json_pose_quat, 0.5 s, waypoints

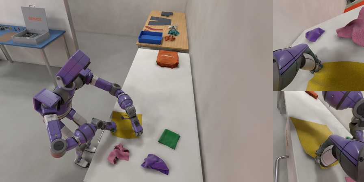R 450 -33 815, 2 3 -100, 58 81 4, 0, tips 15 44 122, 23 53 125, 5 53 124, -13 48 122. L 662 -1 815, 5 -4 -100, -81 59 -6, 0, tips 13 -49 124, 22 -50 126, 3 -46 124, -13 -47 121. Base. Camera 897 -719 1956, -24 71 -66, 94 34 2
{"right": {"position": [0.450, -0.033, 0.815], "rotation": [0.005, 0.306, 0.952, 0.017], "gripper": 0.000, "thumb": [0.015, 0.044, 0.122], "index": [0.023, 0.053, 0.125], "middle": [0.005, 0.053, 0.124], "ring": [-0.013, 0.048, 0.122]}, "left": {"position": [0.662, -0.001, 0.815], "rotation": [0.016, -0.452, 0.891, -0.028], "gripper": 0.000, "thumb": [0.013, -0.049, 0.124], "index": [0.022, -0.050, 0.126], "middle": [0.003, -0.046, 0.124], "ring": [-0.013, -0.047, 0.121]}, "base": [0.000, 0.000, 0.000]}

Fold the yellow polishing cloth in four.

{"right": {"position": [0.449, -0.033, 0.812], "rotation": [0.004, 0.306, 0.952, 0.015], "thumb": [0.019, 0.072, 0.107], "index": [0.019, 0.031, 0.115], "middle": [0.005, 0.042, 0.119], "ring": [-0.013, 0.047, 0.122]}, "left": {"position": [0.662, 0.000, 0.816], "rotation": [0.010, -0.452, 0.892, -0.021], "thumb": [0.016, -0.043, 0.123], "index": [0.022, -0.058, 0.126], "middle": [0.003, -0.059, 0.126], "ring": [-0.013, -0.061, 0.122]}}
